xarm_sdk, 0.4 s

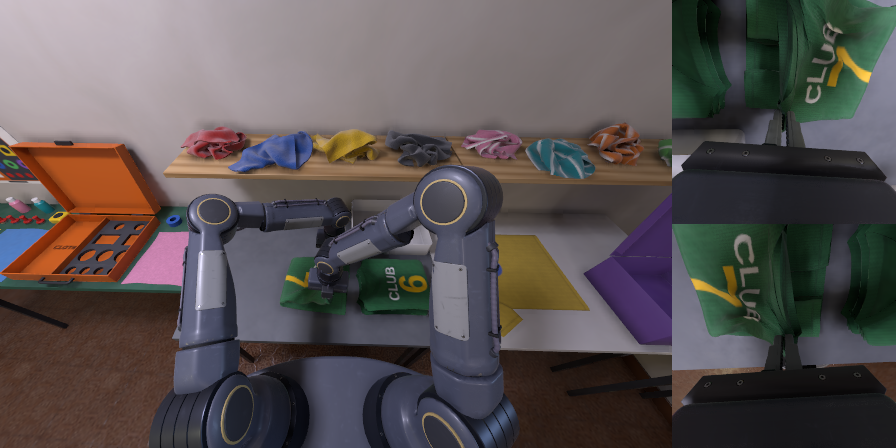R 361 31 92, 1 9 -100, -6 -99 -9, 4. L 506 18 92, 0 9 -100, 6 99 9, 6. Base. Head 0 48. Camera 52 1 772, 67 0 -74, 0 -100 0
right.set_servo_cartesian([361.0, 31.0, 91.9, -174.9, -0.1, -3.6])
right.set_gripper_position(29)
left.set_servo_cartesian([506.0, 17.6, 92.3, 175.1, -0.3, 176.4])
left.set_gripper_position(47)
base.move(0.0, 0.0, 0.0)
head.move(0.1, 47.9)

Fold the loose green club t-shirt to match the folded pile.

right.set_servo_cartesian([359.2, 18.9, 66.3, -177.3, -0.2, -4.2])
right.set_gripper_position(18)
left.set_servo_cartesian([503.8, 2.5, 65.6, 177.5, -0.2, 175.9])
left.set_gripper_position(33)
base.move(0.1, 0.2, 0.0)
head.move(0.3, 47.9)
